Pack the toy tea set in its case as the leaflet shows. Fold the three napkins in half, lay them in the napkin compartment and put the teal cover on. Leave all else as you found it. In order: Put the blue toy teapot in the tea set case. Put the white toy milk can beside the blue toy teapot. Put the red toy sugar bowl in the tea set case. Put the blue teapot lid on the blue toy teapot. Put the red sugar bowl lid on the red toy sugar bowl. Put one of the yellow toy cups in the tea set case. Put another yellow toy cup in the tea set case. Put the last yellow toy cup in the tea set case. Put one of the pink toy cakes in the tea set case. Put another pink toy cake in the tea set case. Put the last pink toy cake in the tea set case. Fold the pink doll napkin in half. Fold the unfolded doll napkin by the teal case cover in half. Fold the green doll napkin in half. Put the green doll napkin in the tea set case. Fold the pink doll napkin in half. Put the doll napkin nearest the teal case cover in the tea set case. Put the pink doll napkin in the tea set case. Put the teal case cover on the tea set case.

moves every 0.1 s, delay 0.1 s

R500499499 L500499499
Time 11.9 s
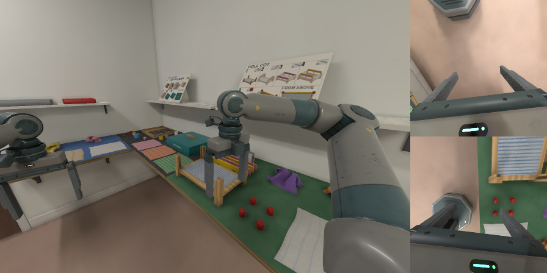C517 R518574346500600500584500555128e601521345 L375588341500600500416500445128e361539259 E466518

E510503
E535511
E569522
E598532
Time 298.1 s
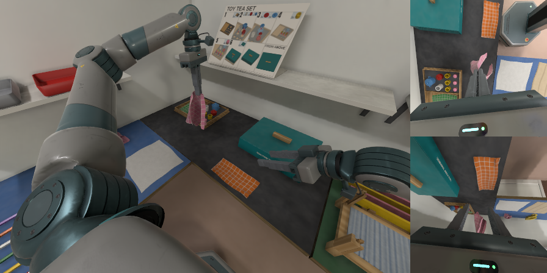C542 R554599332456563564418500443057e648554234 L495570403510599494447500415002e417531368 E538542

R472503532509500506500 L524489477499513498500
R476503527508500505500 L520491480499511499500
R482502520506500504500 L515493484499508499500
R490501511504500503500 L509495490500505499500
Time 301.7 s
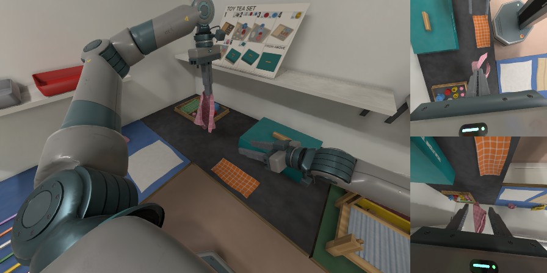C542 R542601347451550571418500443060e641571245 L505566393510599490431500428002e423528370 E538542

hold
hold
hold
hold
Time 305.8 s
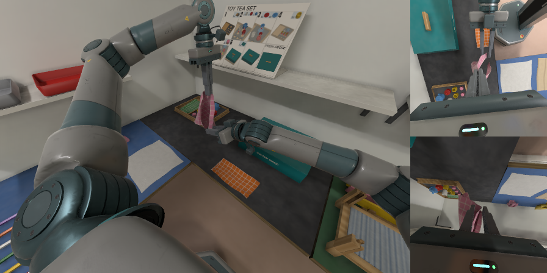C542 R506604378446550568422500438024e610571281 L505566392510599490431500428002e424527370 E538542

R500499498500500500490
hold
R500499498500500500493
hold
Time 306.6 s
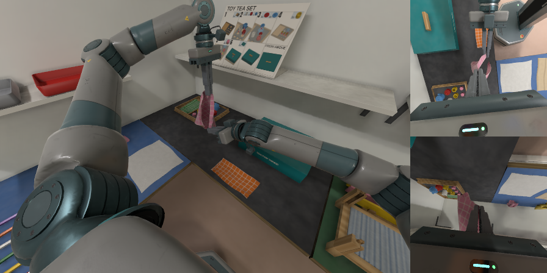C542 R506604378446550568422500438005e610571281 L505566392510599490431500428002e424527370 E538542

hold
hold
hold
hold
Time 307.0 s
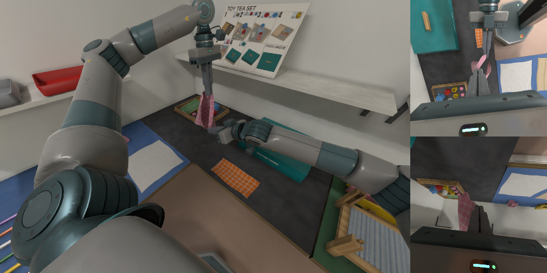C542 R506604378446550568422500438002e610571281 L505566392510599490431500428002e424527370 E538542

hold
hold
hold
R501497497499500498500 L497502499499500499500
R501496495497500496500 L493506500498500497500
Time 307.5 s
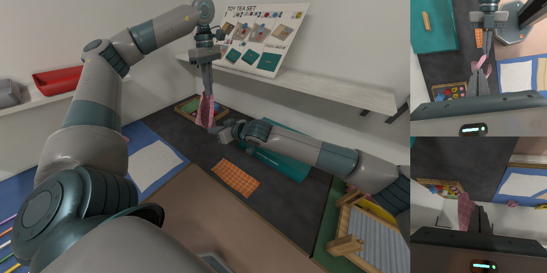C542 R506604378446550568422500438002e610571281 L505566392510599490431500428002e424527370 E538542

R501493494493499493500 L488512500496500495500
R501492493491498491500 L484516501495500494500
R502491493489497489500e488450512 L482518501494500493500
R502491492489497489500e486451510 L482518501493500493500
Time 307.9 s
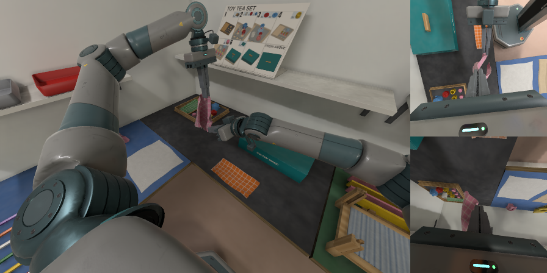C542 R506602377450558564422501437002e608562283 L502570393515598486431500427002e418531369 E538542

R502490492489498489500e484457509 L482518501493500493500
R503490491489498489500 L482518501493500493500
R502490491489498489500 L483518501494500493500
R503490492488497489500 L482518501494500493500
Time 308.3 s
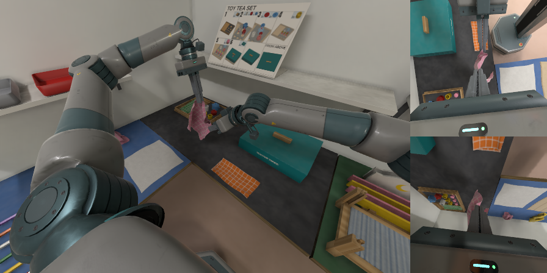C542 R507599374457573553424503435002e604546286 L495577394523595477431500427002e410538366 E538542

R502491491488497489500 L482519501494500493500
R502490491489497490500 L482519501494500493500
R502490491489497490500 L482518501494500493500
R502490492489497490500 L482518501494500493500
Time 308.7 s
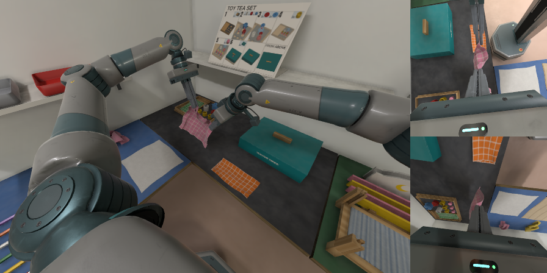C542 R508596372465585540427502432002e596537289 L489584395532590470431500427002e403543363 E538542

R502490492489497490500 L482518501493500493500
R502491492489497490500 L482518501494500493500
R502492493491498491500 L485515501495500494500
R502494494493498493500 L489511500496500496500
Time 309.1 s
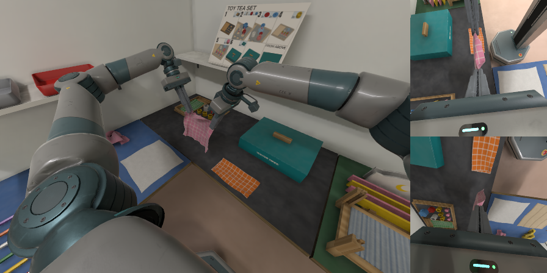C542 R509593369475593526430501429002e587531292 L482592396539584463431500427002e397548360 E538542

R501496496496499496500 L494506499498500498500
hold
hold
hold
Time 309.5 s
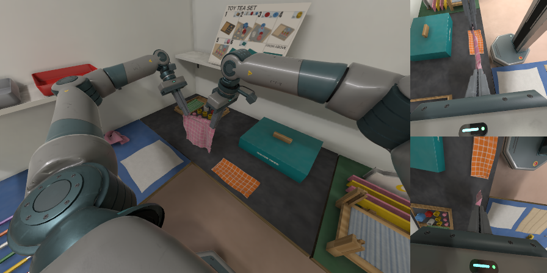C542 R509592368480596519431500428002e582529294 L480595396543581459431500427002e395550359 E538542

hold
hold
hold
hold
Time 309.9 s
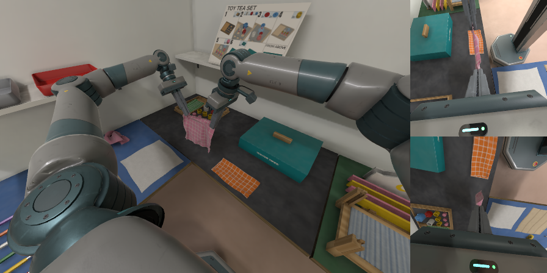C542 R509592368480596519431500428002e582529294 L479595396543581459431500427002e395550359 E538542

hold
hold
hold
hold
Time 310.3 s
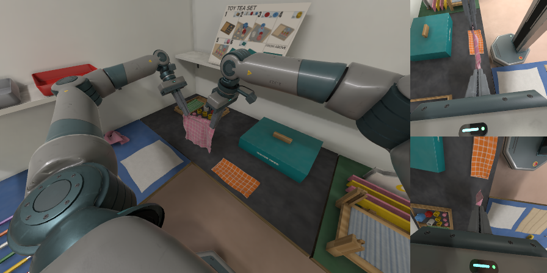C542 R509592368480596519431500428002e582529294 L479595396543581459431500427002e395550359 E538542

hold
hold
hold
hold
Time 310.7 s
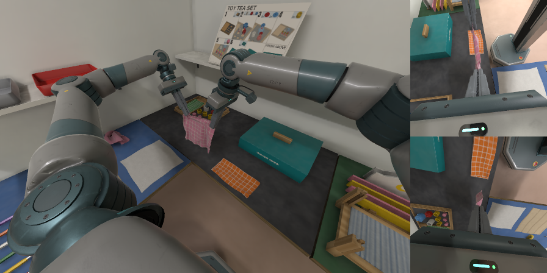C542 R509592368480596519431500428002e582529294 L479595396543581459431500427002e395550359 E538542

hold
hold
hold
R499502495 L497501497
R496505492 L494505494
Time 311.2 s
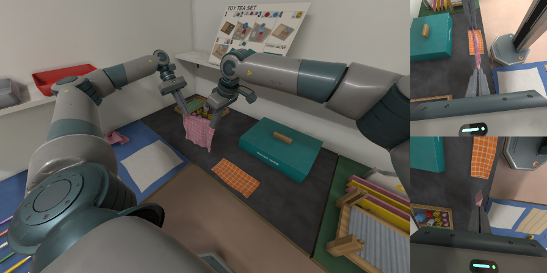C542 R509592368480596519431500428002e582529294 L479595396543581459431500427002e395550359 E538542

R492510488 L490510490
R489514486 L488514487
R492517488 L490517490
R497518494 L495518495
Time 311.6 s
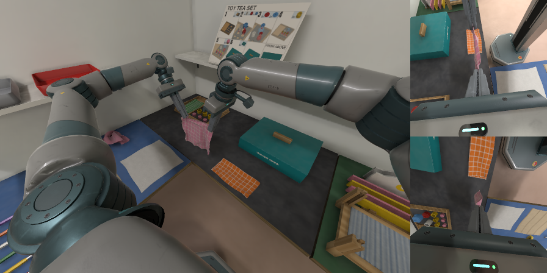C542 R506595365481596519431501428002e582529294 L477598394543581459431500427002e392551357 E538542

R505518502 L503518503e507500504
R511518508 L509518509
R515516513 L513515514
R517513515 L515513517
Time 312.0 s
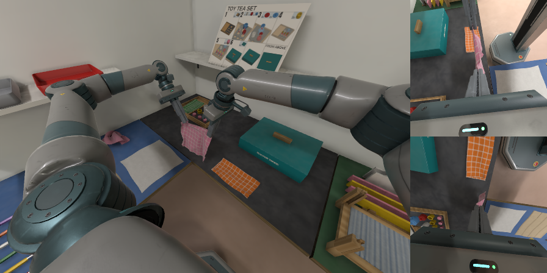C542 R507602366481596519431500428002e583534295 L477605394543580459431500427002e392552357 E538542

R517511517 L515512517
R518511517 L516512517
R518511517 L517512517
R518512516 L517512518
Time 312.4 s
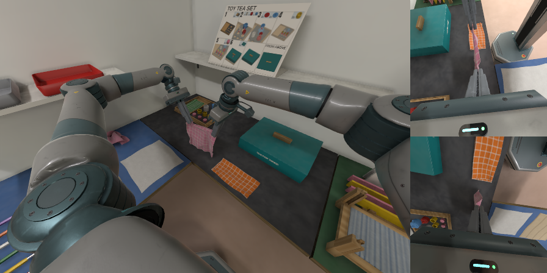C542 R512607372480596519431500428002e583538295 L482610400543580459431500427002e399553362 E538542

R518513516 L516512517
R518514516 L515513516
R517515515 L514514515
R516515515 L515515515
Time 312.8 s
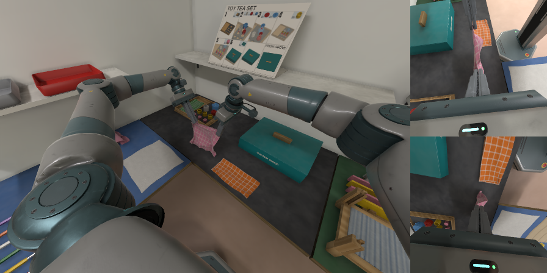C542 R518612378480596519431500428002e582543296 L489615406543580459431500427002e407554366 E538542

R516515515 L515515515
R516516515 L514516515
R516516514 L514516515e530506512
R516517514 L514516515e531505511
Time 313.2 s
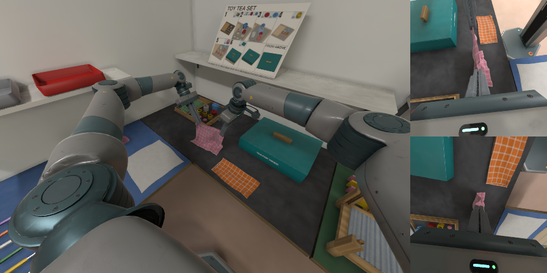C542 R524618384480596519431500428002e580548297 L494621412543581459431500427002e416557370 E538542

R516518513 L513517514
R515519512 L513518513
R514520512 L512519512
R514519512 L512519512
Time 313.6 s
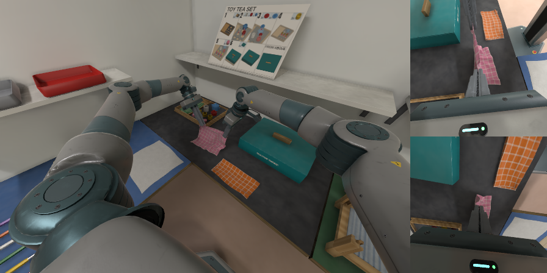C542 R529625389480596519431500428002e577554298 L499629418543580459431500427002e426560373 E538542

R514519512 L512519512
R513518511 L512518512
R510514507e482520503 L510515510
R507508503e487520502 L507511507
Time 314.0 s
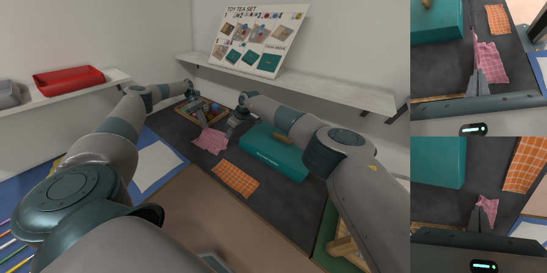C542 R533632394480596519431500428002e571559299 L504636422543580459431500427002e436564375 E538542

Re493516500 L504506503
hold
L500499499
R502499498
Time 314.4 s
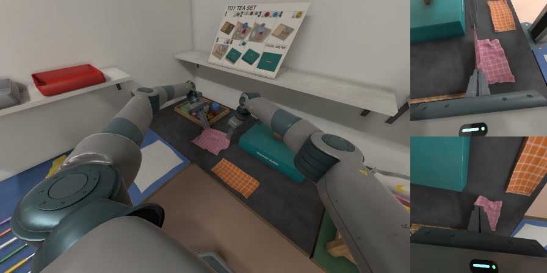C542 R534634395480596519431500428002e570563299 L506638424543581459431500427002e441566375 E538542

hold
hold
hold
R499499495 L497498496502502501500
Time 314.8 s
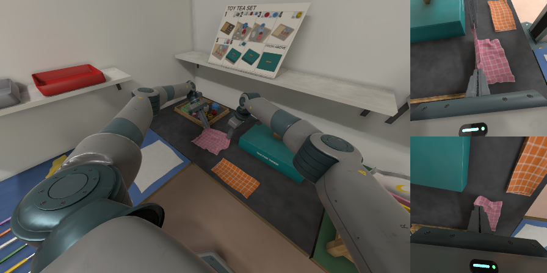C542 R535634395480596519431500428002e569563299 L506639425543581459431500427002e441566376 E538542

R497499492 L494498493503504502500
R494500488 L490499490504506504500
R491501485 L488500487506507506500
R490503484 L486501485507509507500
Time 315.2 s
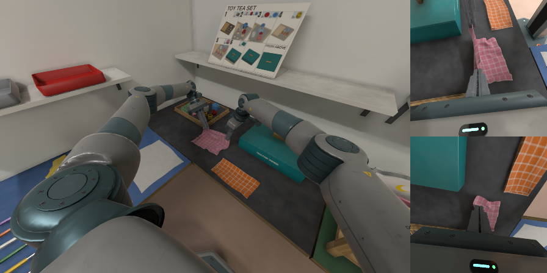C542 R533634393480596519431500428002e572564299 L504639422539583460428500431002e439565375 E538542

R490505485 L486502485508510507500
R490507486 L486504486509512506500
R490509486 L487506486509513507500e489491497
R491510487 L487507486510514507500e492490499
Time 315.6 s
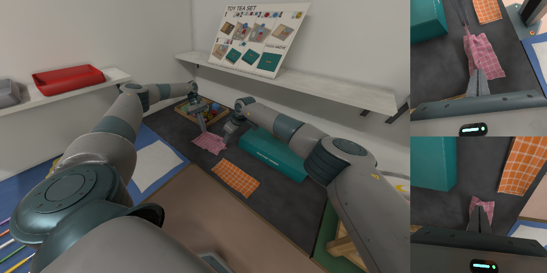C542 R528637389481596519431500428002e576565298 L499640418527589464419501441002e432562374 E538542

R491511487 L487508486510514507500
R492512488 L488508488510515506500
R491514489 L488510488511515505500
R492514490 L490511489511515505500
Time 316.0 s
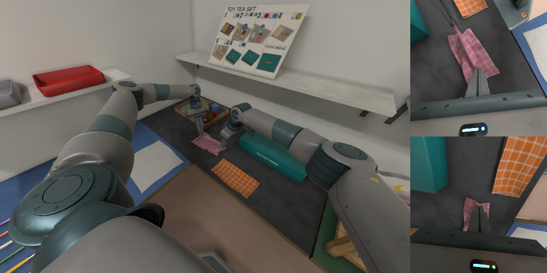C542 R525642385480596519431500428002e578568297 L495645414515595472410501456002e427559374 E538542

R493515490 L490511489511515505500
R494515490 L491510489512516505500
R494515491 L492510490512516504500
R495513494 L494508492511513503500
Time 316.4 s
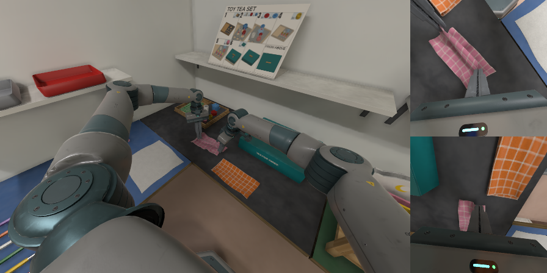C542 R522648382480596519431500428002e578571296 L492649410505599484403501474002e423558372 E538542

R497510495 L495506495508510503500
R498506497 L497503497505506502500
R500502497
hold
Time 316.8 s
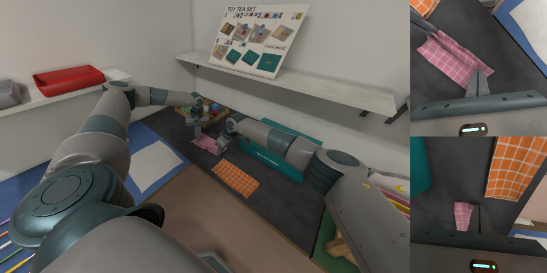C542 R521651381480596519431500428002e578573296 L490652409501600493401500485002e420558371 E538542

hold
hold
R500500499 L500501499
R501501500 L500504499
L500506499503500501500
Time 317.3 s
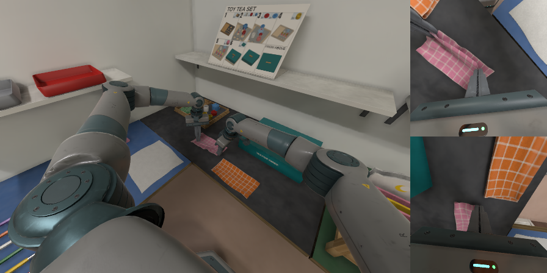C542 R521651381480596519431500428002e578573296 L490652409501600493401500485002e420558371 E538542

R501501499500500500510 L500505499506500501500
R499500498 L500503498
R498500496500500500524 L499501498503500500510
R496500494 L498500498501500500507
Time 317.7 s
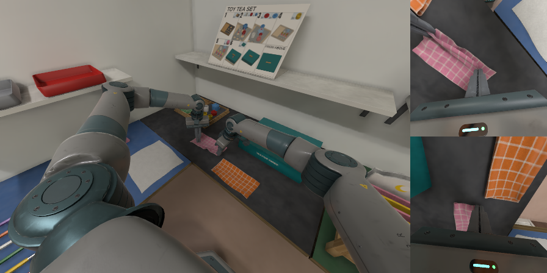C542 R520652381480596519431500428002e577574296 L490654409500600498401500485002e419558371 E538542

R495500492500500500520 L497500499
R493499491 L497500498500501500504
R493498491 L497500498500500500510
R493498492 L496500498
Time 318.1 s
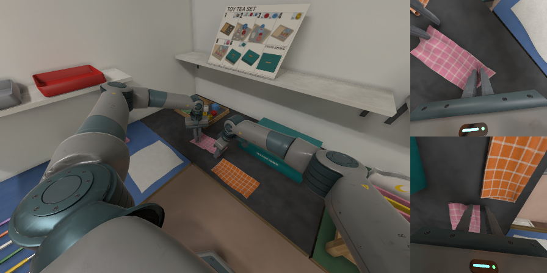C542 R518653379480596519431500428033e578574296 L489654409501600498401500485018e418559371 E538542

R493499491 L496500498500500500506
R493499491 L496500498
R493499491 L496500498500500500506
R493499491 L495500498
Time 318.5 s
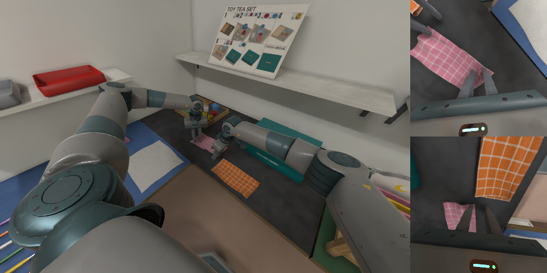C542 R516653376480596519431500428033e579574296 L488654409501600498401501485030e417559371 E538542

R493499490 L495500498500500500504
R493499490 L496500497
R492499491 L497500497
R493498492 L498500498
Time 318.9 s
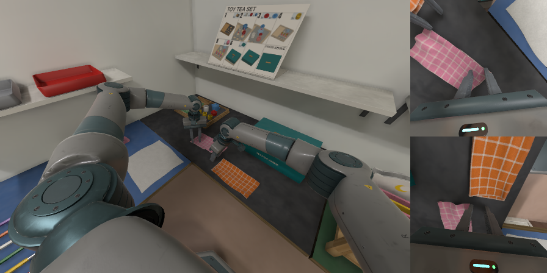C542 R513653373480596519431500428033e580574295 L487654409501600499401501485033e416558370 E538542

R493496492 L499499498
R495493493 L499496498
R496489494 L500491498
R497481495 L501482499
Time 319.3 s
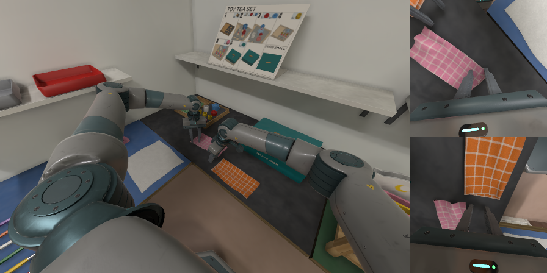C542 R511651371481596519431500428033e580573295 L486654408501600498401500485034e415558370 E538542

R498473496 L501473499500500500503
R499466497 L501465499
R499463498 L500463498
R500473498e500488502 L500473498e500489500
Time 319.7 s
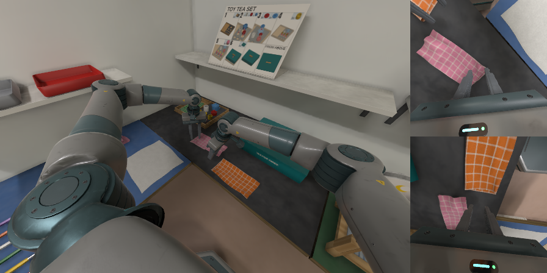C542 R510642370480596519431500428033e582568296 L486644408501600498401501485037e414556369 E538542

R500486498e499494501 L500486498
Re499500500
hold
hold
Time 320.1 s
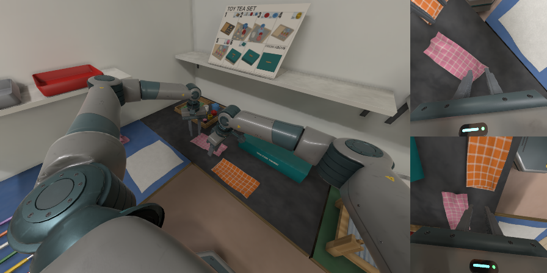C542 R510636370480596519431500428033e582564296 L486639408501600498401501485037e413552369 E538542

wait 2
R506494492 L502497496500496500500
R512488485 L504496494500492500500
R521480474500501500500 L508495490500486501500
R527475466499501499500 L510494487500482501503
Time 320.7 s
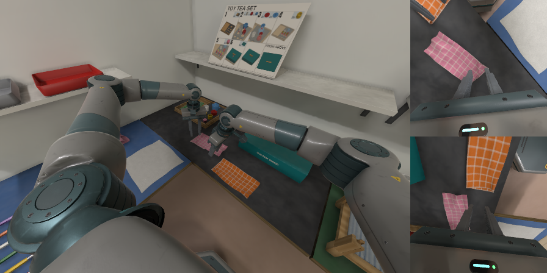C542 R512635368481596519431500428033e586563295 L487638407501600498402500481037e413552369 E538542

R531471462499502499500 L512493484500480500500
R531471460498502499503 L512492484500479500500
R530470460 L511492485500479500500
R531471460498501499500 L511493485500479500500
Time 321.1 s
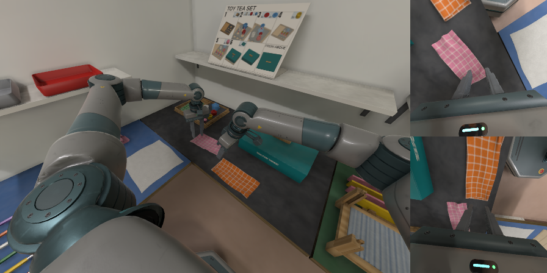C542 R522625356482596519429501429035e600556289 L490636403501600498409500458040e414551369 E538542

R533475460498501499500 L511493485500479500500
R534479458497501499500 L512493484500479500503
R536483457497501498500e534485473 L512492484500479500500
R538487457497501498500e534486470 L512493484500479500500e508495504
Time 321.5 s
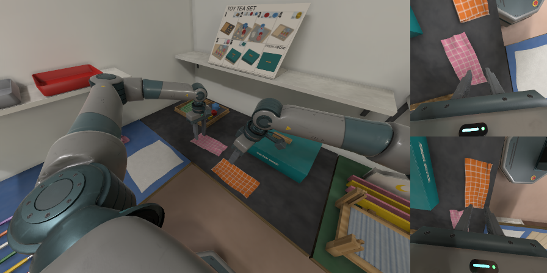C542 R533616342483597518428500430036e613550280 L494634398501600498423500436043e415551370 E538542

R538489457497501498500 L511493485500479500500
R538489457497501498500 L511493485500478500500
R538489456497501498500 L512495484500479500500
R538489456497501498500 L512497484500479500500
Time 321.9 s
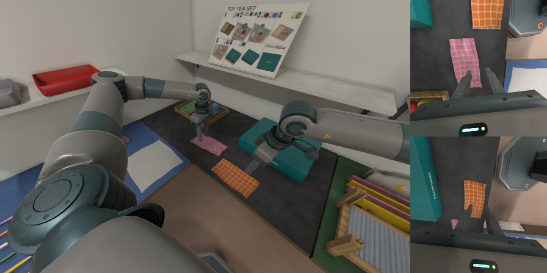C542 R546612327486598516427500431036e626545268 L498632393501600499443500418043e417549371 E538542

R538489456497501498500 L512500483500479500500
R538489456497501498500 L512502482500479500500
R538489457497501498500e527492457 L511503482500479500500
R538489457498501498500e525489454 L511503482500479500500
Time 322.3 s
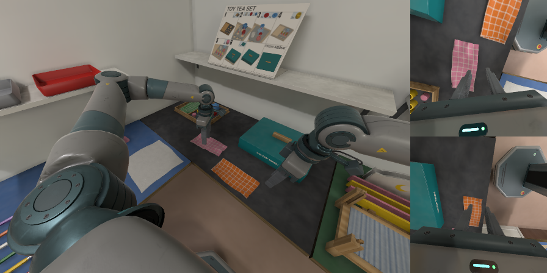C542 R560608311488598513426500432036e637542253 L503632387501600499467500406043e419550372 E538542

R538489457498501498500 L511503483500478500500
R538489456497501498500 L512503482500479500500
R538489457497501498500 L512503483500479500500e512500504
R538490457497501498500 L512503482500479500500e512499504
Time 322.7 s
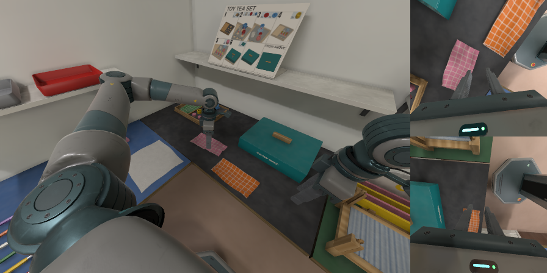C542 R573604296490599511425500433036e646539235 L506633381501600500494500400043e422550373 E538542

R538492457497501498500 L511503483500479500500e514499504
R538493456497501498500 L512503482500479500500
R538496457498501498500 L512503483500479500500
R538498457498501498500 L511503483500478500500
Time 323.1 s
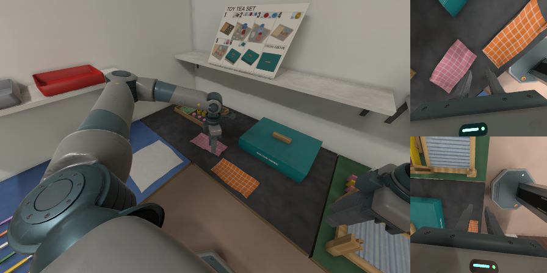C542 R586602280493599508425500434036e652538215 L511635375501600500520500402043e426550374 E538542

R538499457498501498500 L511503483500479499500
R539499457498501498500e502505438 L511503482500479499500
R538499457498501498500 L511504483500480500500
R538499457498501498500 L511507483500481500500
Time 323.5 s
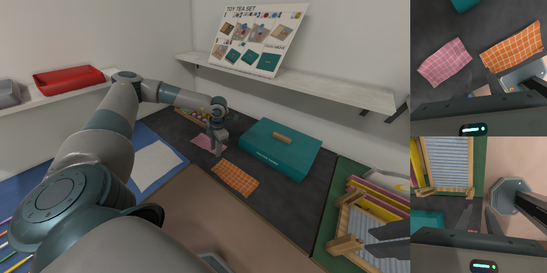C542 R600601265495600507424500435036e654541192 L515636369502600500546500411043e430551375 E538542

R538500457498501498500 L510513486500484500500
R538500457497501498500 L509518487499487499500
R538499457 L508521488499490499500
R537499459498501498500 L507522488499491499500e514510502
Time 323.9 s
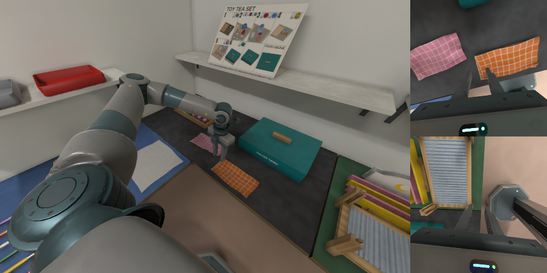C542 R614601250496600505423500436036e651544170 L518641364501600500563499423043e435554377 E538542

R531499465 L506518490500492499500
R523499473498501499500 L505514492500494499500
R513499484498501499500
R505499493499501499500 L501503498
